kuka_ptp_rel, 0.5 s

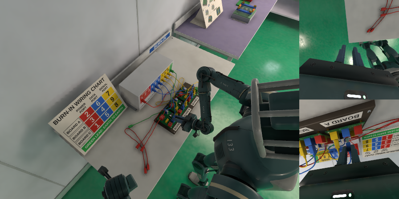R joints 81 20 -144 128 -4 -105 -40, 389 -139 83, 91 -5 -42, 6 100 0, 13. L joints 78 81 -60 115 95 -102 12, 381 380 292, 8 -3 -100, -38 -92 0, 22. Torso joints 461. Base. Camera 251 398 1055, 30 -48 -82, -84 -54 1

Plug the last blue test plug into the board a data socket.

R: PTP_REL {A1 -3.54, A2 2.70, A3 2.53, A4 -1.43, A5 -3.48, A6 0.87, A7 -3.50}
R: GRIP(7.4)
L: PTP_REL {A1 0.14, A2 -0.17, A3 0.08, A4 -0.16, A5 0.05, A6 -0.25, A7 0.02}
SET_torso({t1 -1.2})
